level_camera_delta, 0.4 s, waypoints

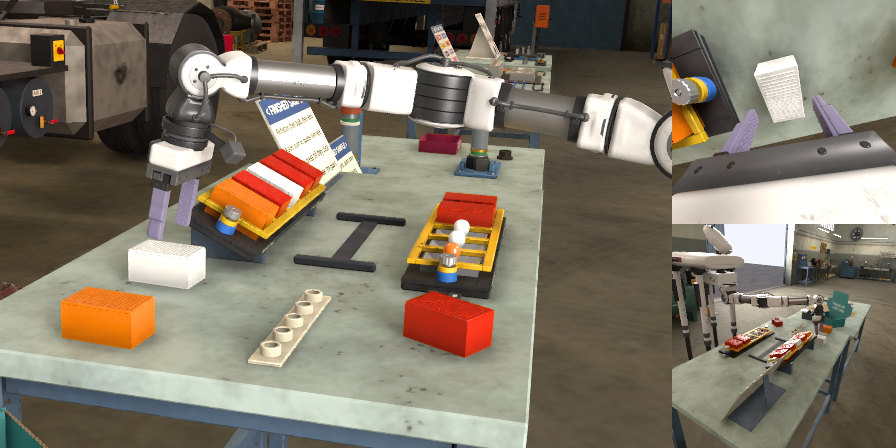R -224 342 1275, -18 98 4, -29 -1 -96, 76. Base. Camera 427, 1 25 97, 100 -4 0

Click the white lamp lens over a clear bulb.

R496544501500500500500 B500500500
